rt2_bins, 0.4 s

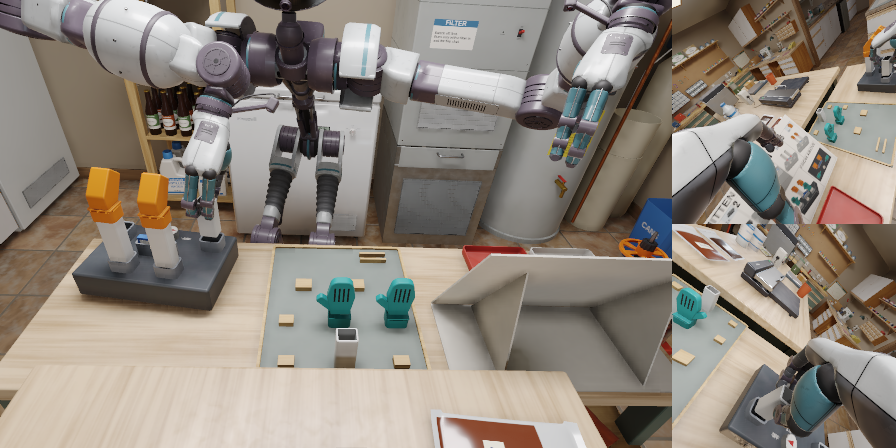R 674 -56 170, 1 -17 -99, 100 0 1, 22, tips 22 37 152, 33 79 154, 8 79 154. L 621 574 354, 1 0 -100, -91 42 0, 119, tips 22 14 152, 30 -130 154, 6 -130 154. Base. Camera 1287 248 608, -80 -7 -59, -12 99 5

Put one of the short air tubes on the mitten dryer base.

0 128 128 127 128 128 128 240 128 128 128 128 127 128 128 128 128 128 128 128 128 128 128 0 128 128 128 128 128 128 128 128 128 128 128 128
